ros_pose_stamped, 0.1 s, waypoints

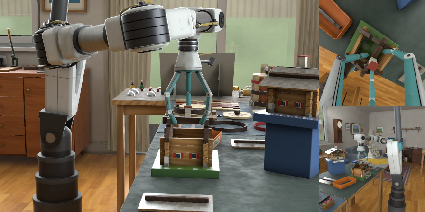R 437 -132 144, 1 -2 -100, -1 -100 2, 59, tips 0 -20 200, 38 22 200, -38 22 200. Base. Camera 432 -1606 425, -5 99 -16, 100 6 1
pose: {position: {x: 0.4367, y: -0.1324, z: 0.1441}, orientation: {x: 1.000, y: -0.003, z: 0.007, w: 0.012}}
gripper: {position: 0.0594}
thumb: {thumb_x: 0.0000, thumb_y: -0.0197, thumb_z: 0.1995}
index: {index_x: 0.0381, index_y: 0.0225, index_z: 0.1999}
middle: {middle_x: -0.0384, middle_y: 0.0224, middle_z: 0.1996}
base: {forward: 0.0000, left: 0.0000, turn_left: 0.000}

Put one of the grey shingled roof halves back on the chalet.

pose: {position: {x: 0.4367, y: -0.1331, z: 0.1911}, orientation: {x: 1.000, y: -0.005, z: 0.007, w: 0.009}}
gripper: {position: 0.0592}
thumb: {thumb_x: 0.0000, thumb_y: -0.0203, thumb_z: 0.1996}
index: {index_x: 0.0382, index_y: 0.0226, index_z: 0.1999}
middle: {middle_x: -0.0383, middle_y: 0.0225, middle_z: 0.1996}
base: {forward: 0.0000, left: 0.0008, turn_left: 0.000}
